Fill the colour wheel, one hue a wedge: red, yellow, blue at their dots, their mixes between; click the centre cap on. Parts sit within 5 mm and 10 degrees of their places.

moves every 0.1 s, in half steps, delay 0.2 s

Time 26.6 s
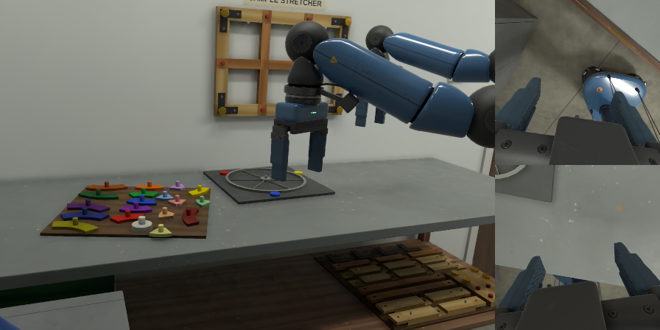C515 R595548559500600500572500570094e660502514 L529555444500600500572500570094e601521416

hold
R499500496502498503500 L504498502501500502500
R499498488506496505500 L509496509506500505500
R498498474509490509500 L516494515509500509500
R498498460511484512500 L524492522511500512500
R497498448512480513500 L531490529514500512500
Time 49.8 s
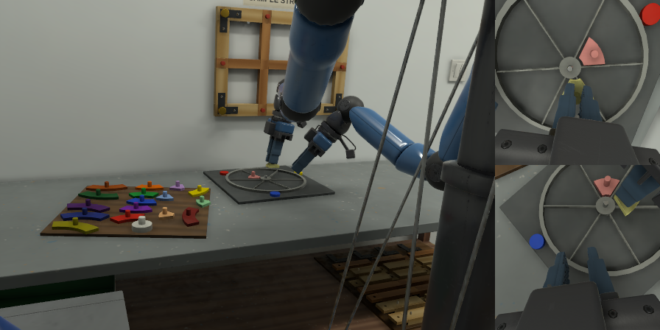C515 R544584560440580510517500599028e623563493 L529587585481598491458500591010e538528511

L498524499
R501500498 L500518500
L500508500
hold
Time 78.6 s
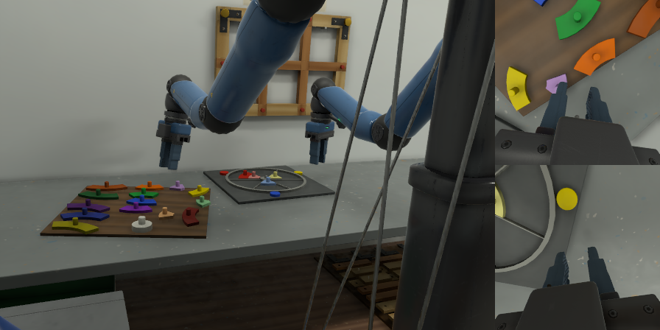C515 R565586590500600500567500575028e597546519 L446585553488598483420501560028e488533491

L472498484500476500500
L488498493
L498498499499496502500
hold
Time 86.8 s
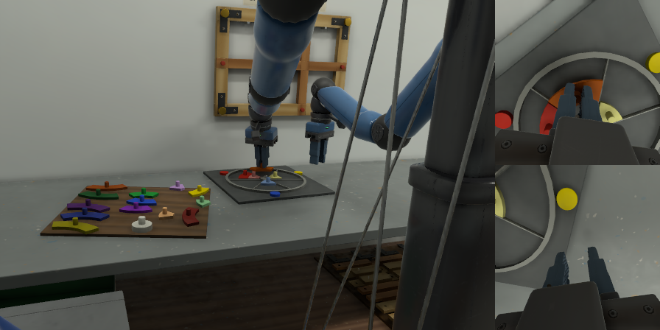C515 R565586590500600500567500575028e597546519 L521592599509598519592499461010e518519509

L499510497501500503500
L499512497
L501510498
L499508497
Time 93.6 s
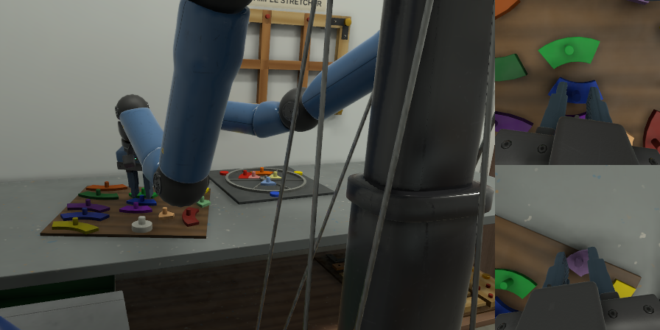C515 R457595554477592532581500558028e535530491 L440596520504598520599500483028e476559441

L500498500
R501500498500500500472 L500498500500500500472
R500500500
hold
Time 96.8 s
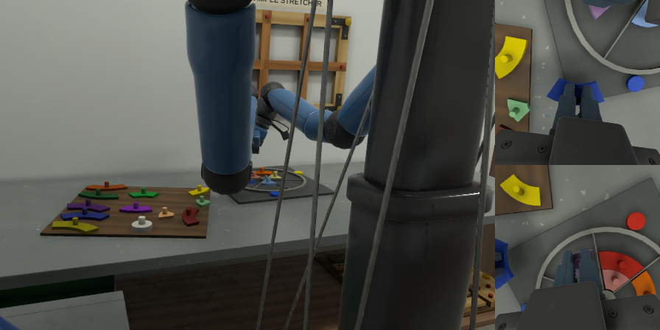C515 R504585569461592494484500599010e564542503 L505585540500598521600500501010e497556452

R534508508501470498500 L553500517501494498500
R522514506501478498500 L532500509
R509520501500488500500 L514498504500498500500
R503524499500496500500 L504498500
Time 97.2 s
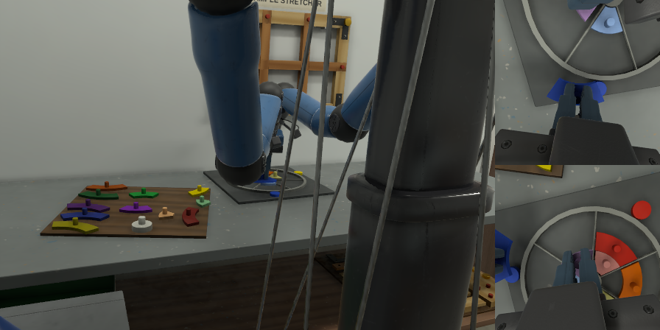C515 R513586572464592484460500592010e567538508 L520585544499598521600500506010e504553458

R500522500
R500516500
hold
hold
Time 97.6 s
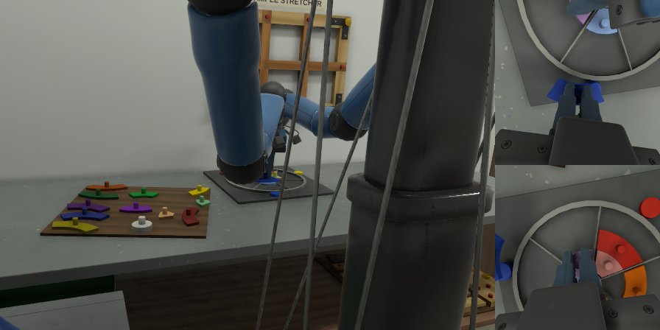C515 R513591572465592483458500591010e567538509 L521585545499598521600500506010e504552458

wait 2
L498500499
R498500499
L498500499
hold
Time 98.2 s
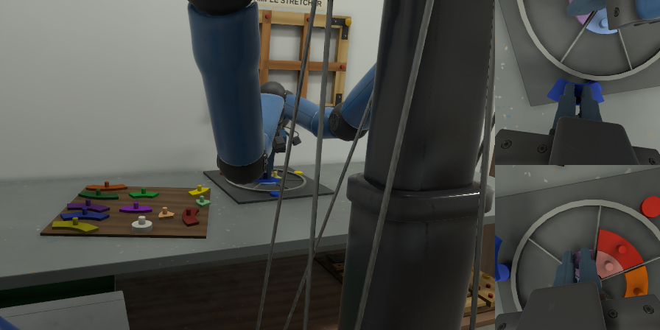C515 R513591572465592484458500591010e567538509 L520585545499598521600500506010e504553458

hold
hold
R500506500
R500512500
R500514500
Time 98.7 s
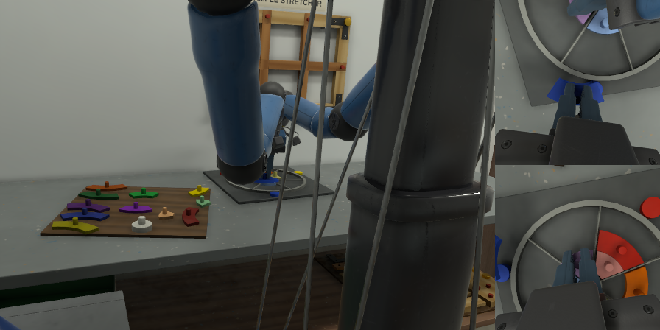C515 R513592572465592484458500591010e567538509 L520585544499598521600500506010e504553458

R500512500502500501500
R502508501
R504504500
R504502500
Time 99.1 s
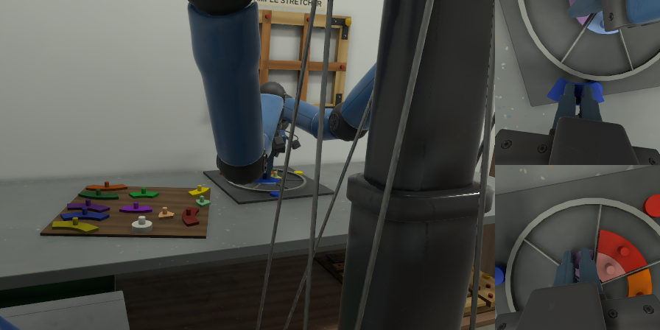C515 R513595572464592484458500591010e567538509 L520585544499598521600500506010e504553458

R502502501500500500511
hold
hold
hold
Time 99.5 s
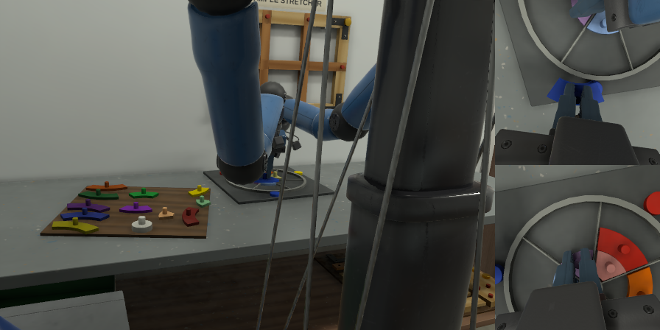C515 R514595572464592484458500591016e568538509 L520585544499598521600500506010e504553458

R500496500
R501486498
R501472498
R500464500
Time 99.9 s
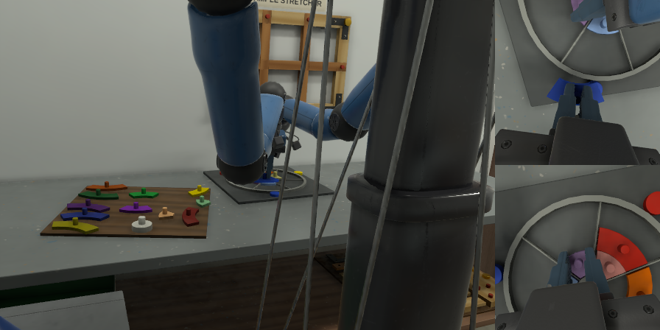C515 R514595572464592484458500591021e568538509 L520585545499598521600500506010e504553458

R501460503500502500500
R505466512500508500500 L504500509
R511476525500514500507 L508498523
R521488544500520500500 L512498539
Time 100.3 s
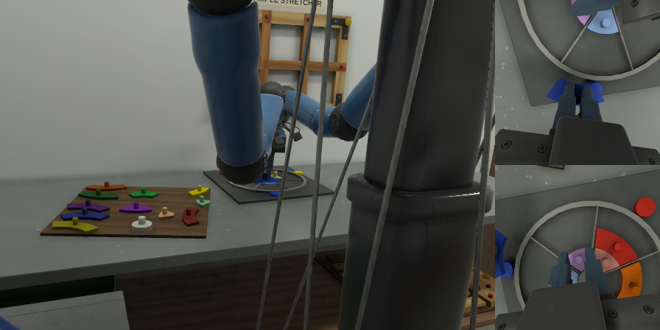C515 R514586573464592485461499592021e568538509 L520585545499598521600500506010e504552459

R530496559500524500500 L517498551
R534498566500526500500 L520500558
R532498565500526500500 L518500557
R525500549500522500500 L514506543
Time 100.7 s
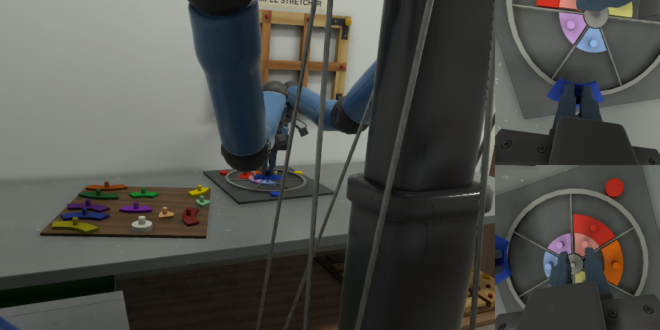C515 R519585583462592491475500597025e570535513 L523585554499598520600500506010e506548465

R516500532500518500500 L509514528
R507498516 L505522512
L501524503
L499522497
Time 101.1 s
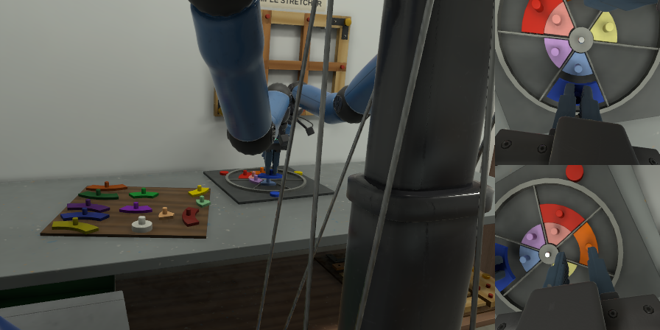C515 R524585593461592496490500600028e572529519 L526588563499598520600500506010e508541473

L498516499
L500510500
hold
hold
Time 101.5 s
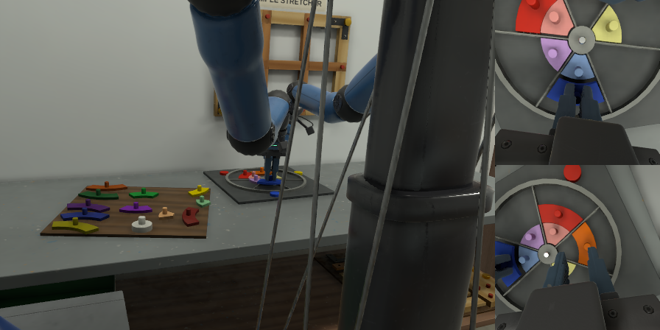C515 R524585593461592496490500599028e572529519 L526592562499598521600500506010e508541473

hold
L500502500
L500508500500498500500
R502500501500502500500 L498510499
L500508500
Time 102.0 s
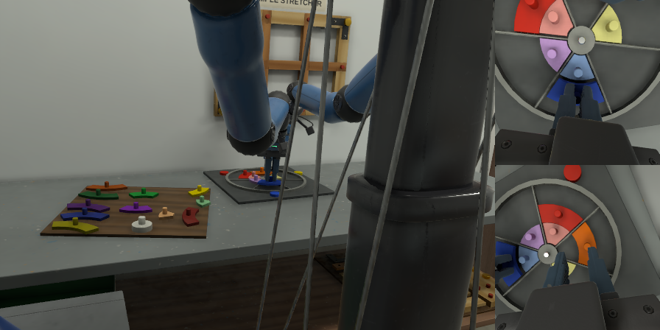C515 R524585593461592496490500599028e572529519 L526593563499598521600500506010e508541473

R501498498 L500506500
L501504503
L500502504
L499500502503500499511
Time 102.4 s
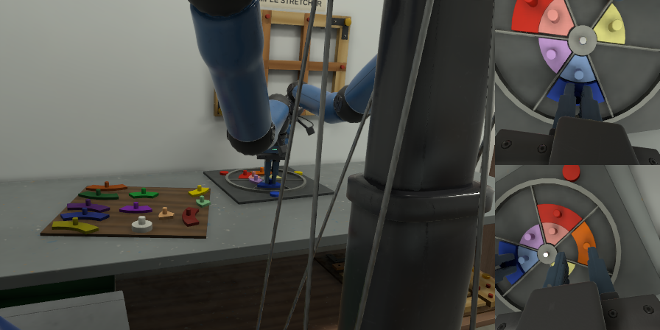C515 R524585593461592497491500600028e572529519 L526595563498598521600500507010e508541473

R500500500 L500500500
L500500500500500500500
hold
hold
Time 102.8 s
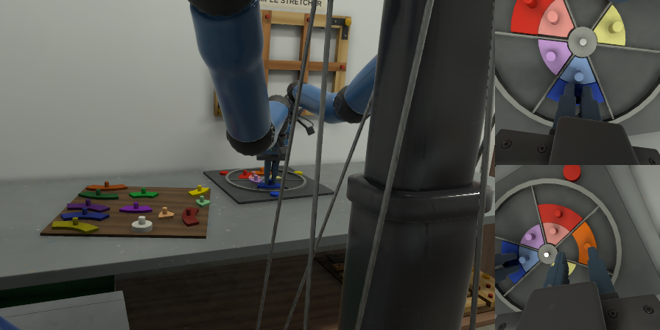C515 R524585593461592497491500600028e572529519 L526595563499598522600500507010e508541473

hold
L501498498
L501486498
L500474500
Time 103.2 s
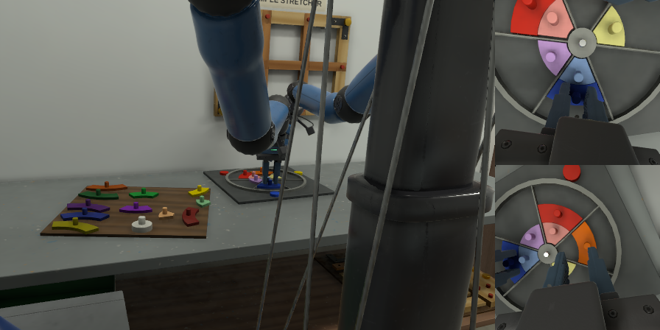C515 R524585593461592497491500600028e572529519 L526595563499598521600500507021e508541473

L500464500
L497462498500498500500
L488468493500492500500
R498500499 L476476486500486500507
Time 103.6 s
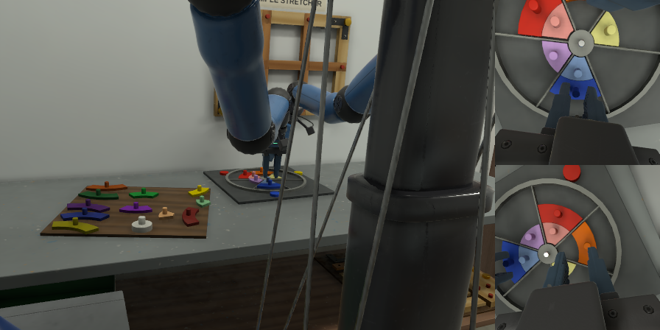C515 R524585593461592497491500600028e572529519 L525588563499598521600500507021e508541473

R488500493 L456488472500480500500
R477498484501500503500 L437496461500476500500
R459498471500500504500 L421500452500474500500
R444498461500500504500 L416500449500474500500
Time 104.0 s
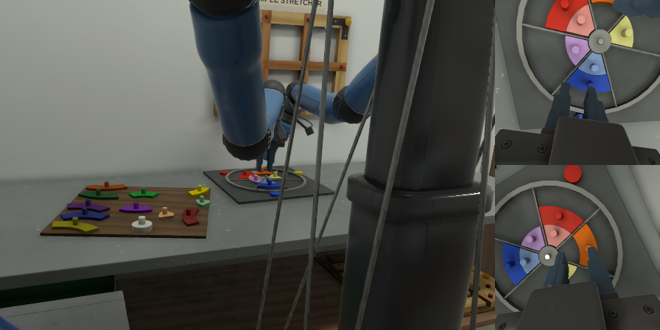C515 R522585592461592497491500600028e571529519 L518585559496598521598500519024e506543471

R430498453500500504500 L414500448500474500500
R424500447500500504500 L414500448499474502500
R422500448500500504500 L415500446497474501500
R423500449500500504500 L415500446498474499500
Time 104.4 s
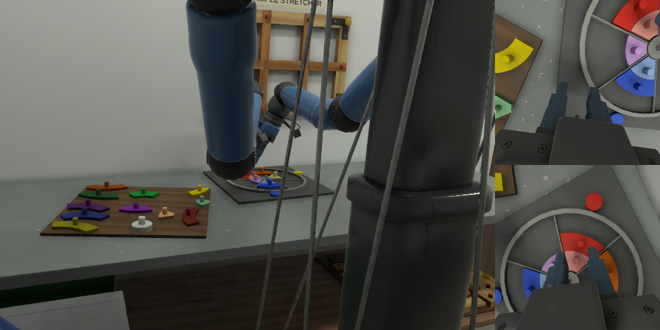C515 R507584582457590497491499600028e566535511 L498585546492598520592500540028e497553459

R423498449499500506500 L414500448500472500500
R423500446 L414500448499472502500
R424498447500500504500 L414500448499474502500
R423498449499500506500 L415500446499474502500
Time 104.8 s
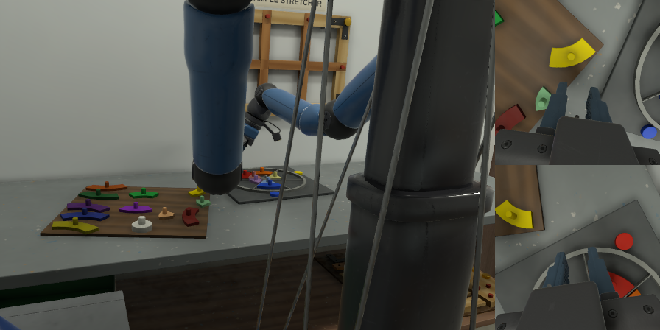C515 R490585570455589496491500600028e559538505 L479585535488598518581499558028e491557450

R423498449 L415500446500474500500
R424498447500500504500 L414498448500474500500
R423498449500500504500 L414500448499474502500
R423500449500500504500 L417500447499474502500
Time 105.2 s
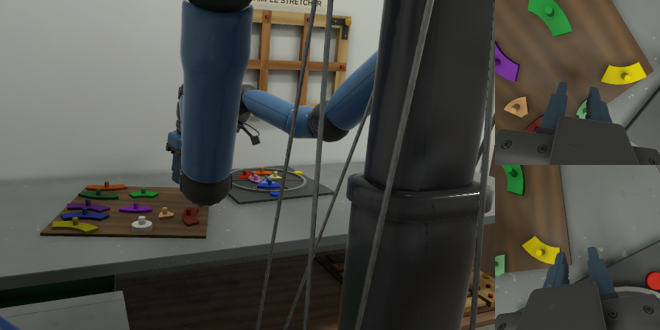C515 R473584559451587496491500600028e553538500 L460585523485598515568499573028e486560443

R422498448499500506500 L415500446500472500500
R423498446499500506500 L415500446500472500500
R424498447500500504500 L415500446499474502500
R425498450500500504500 L415498446499474502500
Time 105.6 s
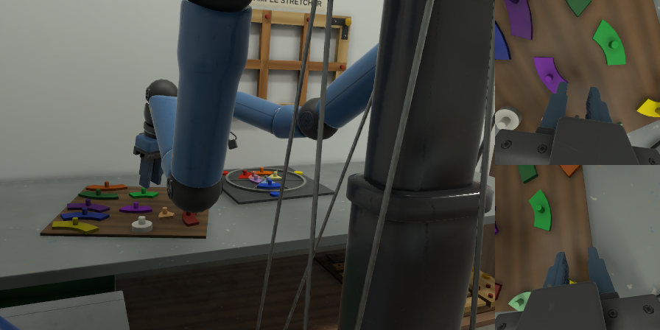C515 R456584547448585495491500600028e545535496 L441585512482598512552499586028e482561438

R430498453500500504500 L417498447500474500500
R437498457500500504500 L417500447500474500500
R454500468500500504500 L422500450499474502500
R472498481500500504500 L432498458499474502500
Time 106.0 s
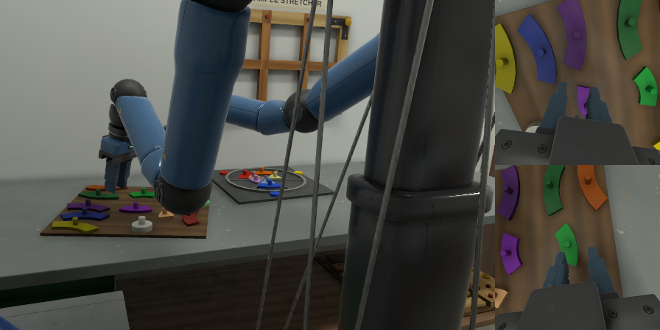C515 R442584538446584495491500600028e538532493 L425585501481598508536499593028e478561436

R487498490 L451498469499478502500
L470498480499484502500
L485498489500490500500
hold
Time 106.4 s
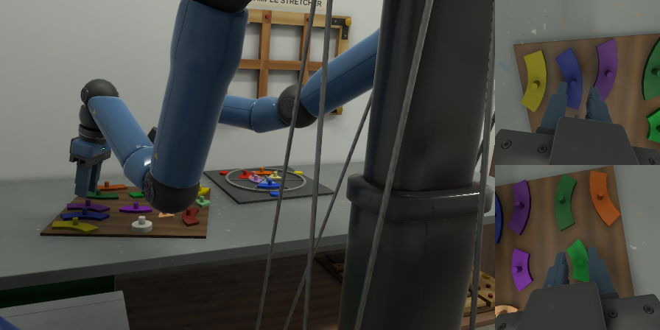C515 R436584534444583495491500600028e534529491 L412585493479598504519500598028e473560436

L500500500
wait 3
L502500501
hold
hold
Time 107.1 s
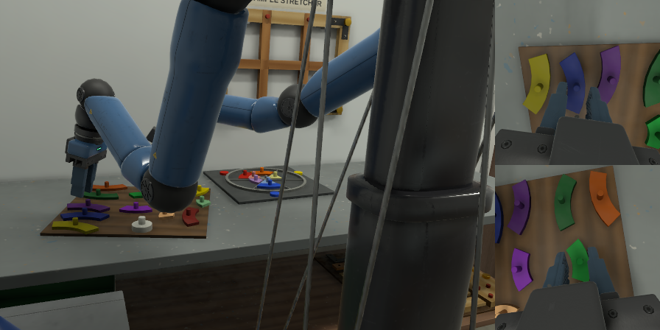C515 R436584534444583495491500600028e534529491 L411585492479598504516500599028e472560436

hold
R503514499 L503514499
R504530498 L503528499
R504540498 L502538501498500499500
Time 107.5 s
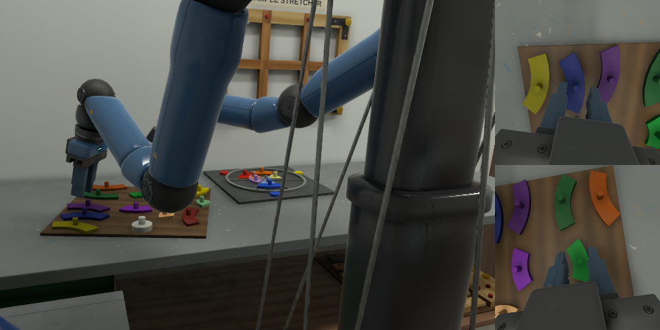C515 R436585534444583495491500600028e535529491 L411586492479598504516500599028e472560436

R503540499 L502540501
R500534500 L500536500
R500526500 L500526500
R501514498 L501512498
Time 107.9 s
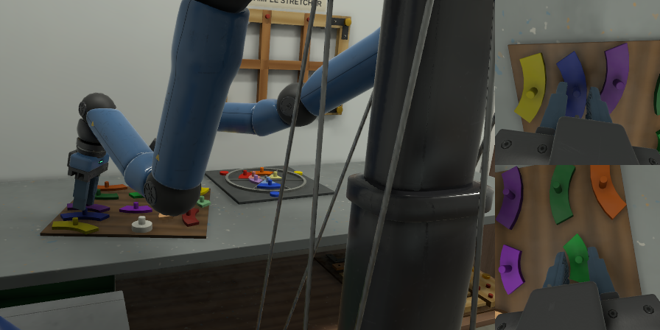C515 R437594534444583495491500600028e534527492 L411595493480598503516500599028e474561434

hold
hold
R500498500500498500472 L500500500500500500472
L500500500
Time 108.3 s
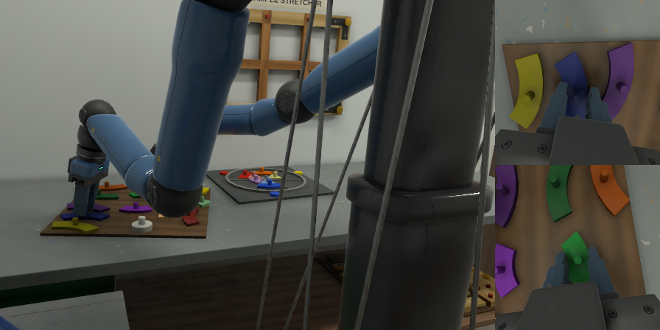C515 R437596534444583495491500600028e533526492 L411596492480598503516500599028e474561433

hold
hold
hold
hold
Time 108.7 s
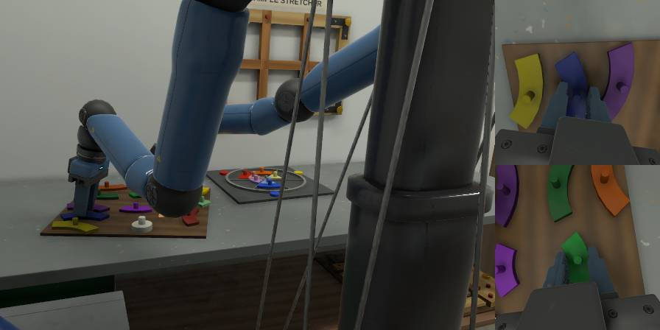C515 R437595534444583494490500600019e533526493 L411597492480598503516500599013e474561433

hold
hold
R500498500 L500496500
R500486500 L500484500
R502470501 L500472500
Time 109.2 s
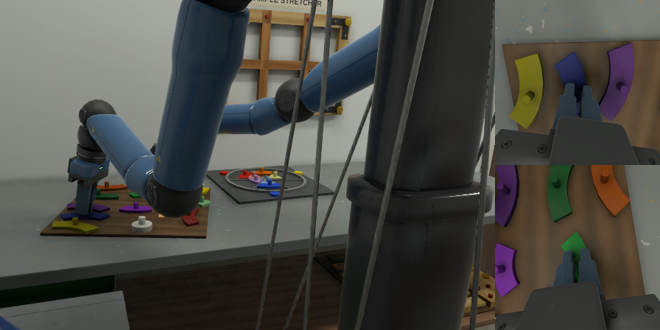C515 R437595534444583494490500600010e533526493 L411596492480598503516500599010e474561433

R502460501 L500462500
R503456499500502500500 L503456499500502500500
R508464502500510500500 L505462503500510500500
R517474507500518500500 L511474509500520500500
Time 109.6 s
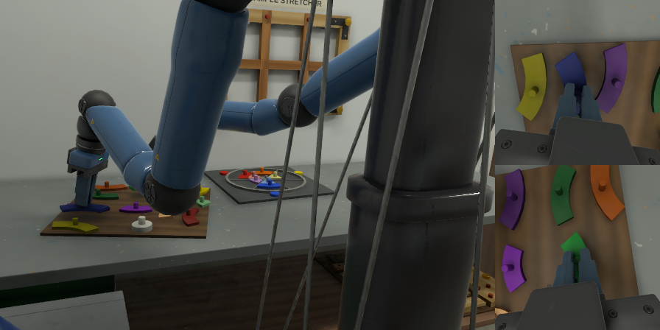C515 R437589534444583494490500600010e534528492 L411590492480598503517500599010e473561435

R533488515500528500500 L520486516500528500500
R545496522500534500500 L531496523500534500500
R555500525500536500500 L538498527500538500500
R561498526500536500500 L540498530500538500500
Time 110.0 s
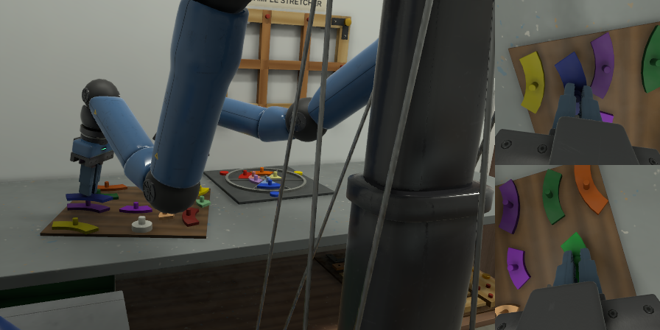C515 R442584536444583504507500600010e539536488 L414585495481598506533500594010e473560436

R566500526500536500500 L542500531500538500500
R565500528500536500500 L543500530500538500500
R563500527500536500500 L541500529500538500500
R563500527500536500500 L541500529501538498500
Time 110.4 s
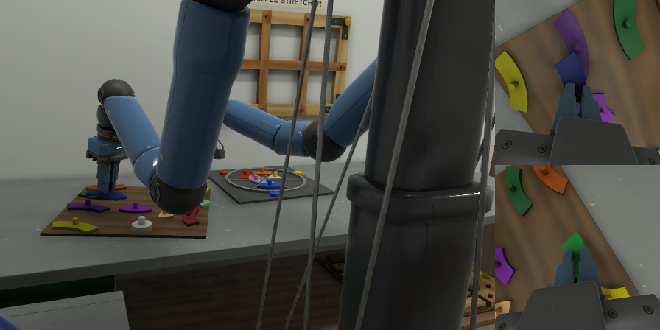C515 R458584543448583521537500593010e551547483 L425585502483598512562501579010e477561436

R566500526501536498500 L541500529501538498500
R566500526501536498500 L541498529500538500500
R566500526500536500500 L543498530500538500500
R567500525500536500500 L543500530500538500500
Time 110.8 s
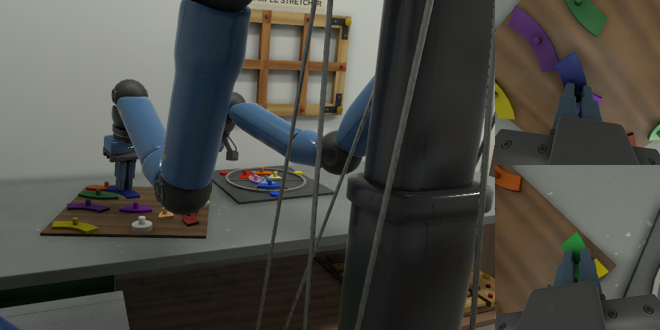C515 R472584549456583534561500579010e558553479 L434585509488598516582501558010e478561437

R567500525500536500500 L541500529502538501500
R566500526500536500500 L541498529501538498500
R564500525500536500500 L541500529501536498500
R565500524501536498500 L541500529500536500500
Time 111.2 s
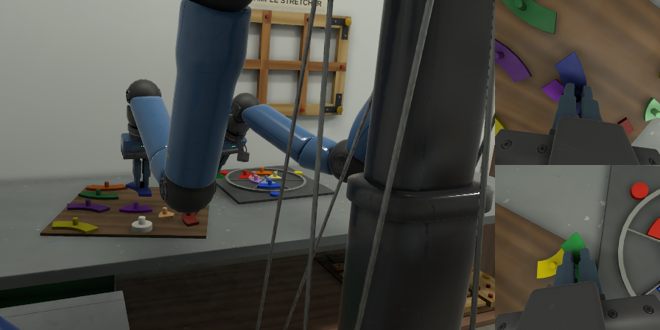C515 R485584554465583544578500562010e563555477 L442585515492598519594501535010e480561438

R568500523501536498500 L543498530500538500500
R569500524500536500500 L541498529500538500500
R568500526500536500500 L542500527500538500500
R567500525500536500500 L544500528501538498500
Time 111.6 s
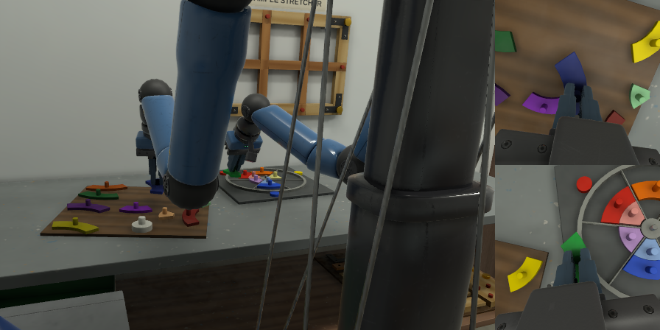C515 R501584560480583552593500536010e568558475 L452585522499598521600501503010e481560442

R566500522500538500500 L541498529501538498500
R568498523500538500500 L541498529500538500500
R569498521499536497500 L542500527500538500500
R569500521499536497500 L542500527500538500500
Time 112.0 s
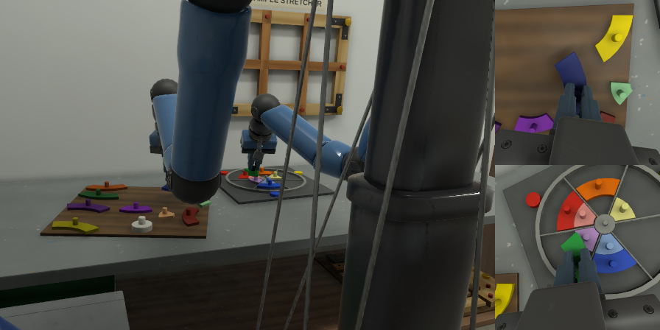C515 R516584565495583556600501508010e571558476 L461585528505598520597500475010e482558446

R566500522500536500500 L542498527500538500500
R566500522500536500500 L542498527500538500500
R562498520500536500500 L542498527501536498500
R555500516500536500500 L542500527501536498500
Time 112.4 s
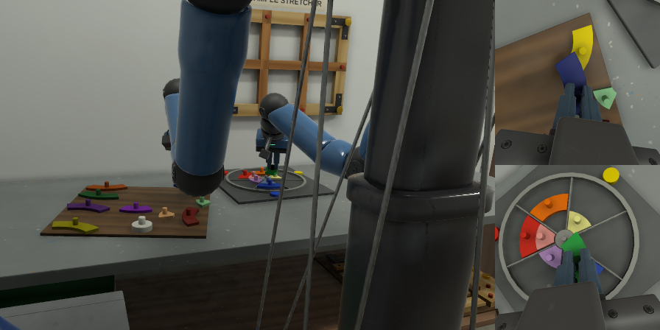C515 R531584570511583555598500481010e572558478 L471585534510598517585500448010e483556451

R541506510501530498500 L541500526502538501500
R527516506501522498500 L541500526502538501500
R512520503500512500500 L542498527500538500500
R504524500 L541498526500538500500
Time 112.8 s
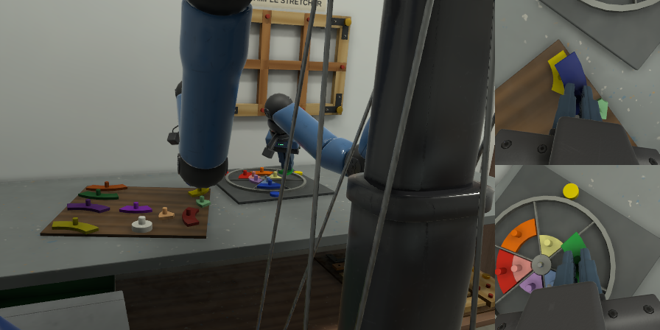C515 R540586573523583551591500459010e572557480 L480585540515598514567501426010e485554457

R500522500 L541498526500538500500
R500516500 L541498526501538498500
R498508499 L542498527501538498500
L541500526500536500500
